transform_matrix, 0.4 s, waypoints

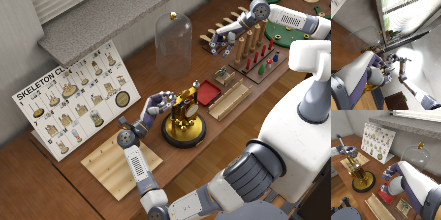R 509 -210 285, -24 52 -82, 91 42 0, 19, tips 15 30 124, 24 64 126, 6 64 125, -10 40 66, -21 39 60. L 494 75 269, -54 -77 34, -82 58 2, 11, tips 16 -29 124, 15 -65 125, 7 -45 62, -10 -43 56, -22 -42 51. Base. Camera -87 645 1322, 43 -40 -81, -70 -71 -2
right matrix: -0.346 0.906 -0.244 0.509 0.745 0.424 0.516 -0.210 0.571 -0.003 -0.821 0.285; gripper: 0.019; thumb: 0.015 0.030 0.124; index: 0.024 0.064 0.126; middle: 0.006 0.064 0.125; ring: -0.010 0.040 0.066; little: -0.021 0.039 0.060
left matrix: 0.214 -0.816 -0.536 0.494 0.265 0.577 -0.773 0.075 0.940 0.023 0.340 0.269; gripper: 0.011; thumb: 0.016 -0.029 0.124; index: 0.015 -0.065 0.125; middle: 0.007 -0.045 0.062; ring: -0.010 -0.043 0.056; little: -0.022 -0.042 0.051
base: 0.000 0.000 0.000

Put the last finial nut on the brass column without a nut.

right matrix: -0.346 0.906 -0.244 0.509 0.745 0.424 0.516 -0.209 0.571 -0.003 -0.821 0.284; ring: -0.010 0.040 0.065
left matrix: 0.217 -0.817 -0.535 0.494 0.268 0.577 -0.772 0.074 0.938 0.024 0.344 0.262; gripper: 0.000; thumb: 0.018 -0.042 0.120; index: 0.017 -0.053 0.123
